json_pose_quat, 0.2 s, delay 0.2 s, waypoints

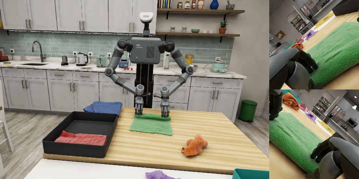R 447 -11 812, 25 0 -97, 97 1 25, 38, tips 17 19 123, 26 74 124, 6 74 125, -15 75 121. L 466 178 814, 26 2 -96, -97 0 -26, 38, tips 17 -19 123, 26 -74 125, 6 -74 125, -15 -74 121. Base. Camera 1736 33 1388, -96 -7 -28, -8 100 3
{"right": {"position": [0.447, -0.011, 0.812], "rotation": [0.090, 0.697, 0.706, 0.086], "gripper": 0.038, "thumb": [0.017, 0.019, 0.123], "index": [0.026, 0.074, 0.124], "middle": [0.006, 0.074, 0.125], "ring": [-0.015, 0.075, 0.121]}, "left": {"position": [0.466, 0.178, 0.814], "rotation": [0.099, -0.703, 0.698, -0.088], "gripper": 0.038, "thumb": [0.017, -0.019, 0.123], "index": [0.026, -0.074, 0.125], "middle": [0.006, -0.074, 0.125], "ring": [-0.015, -0.074, 0.121]}, "base": [0.000, 0.000, 0.000]}

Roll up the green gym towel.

{"right": {"position": [0.448, -0.010, 0.810], "thumb": [0.017, 0.020, 0.124]}, "left": {"position": [0.468, 0.178, 0.812], "gripper": 0.039}, "base": [0.000, 0.000, 0.001]}
